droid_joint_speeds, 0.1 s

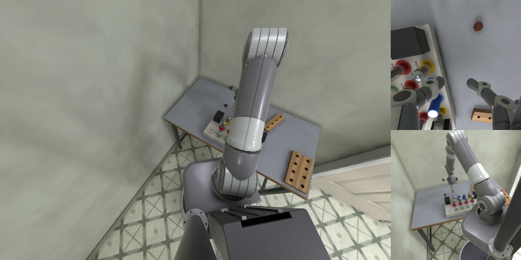R joints 18 44 -11 99 0 43 8, 570 -260 956, 1 -3 -100, 59 -81 3, 43, tips 0 -34 175, 30 125 157, 0 32 178, -30 125 157. Torso joints 876. Camera 5 147 1727, 48 -8 -87, -16 -99 0

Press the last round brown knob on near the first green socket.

[-0.01, 0.62, 0.17, -1.04, -0.27, 0.53, -0.41, 0.72, 0.000, 0.000, 0.000, 0.000, 0.000, 0.000, 0.000, 0.000, 0.000, 0.000, 0.000, 0.000, 0.000]
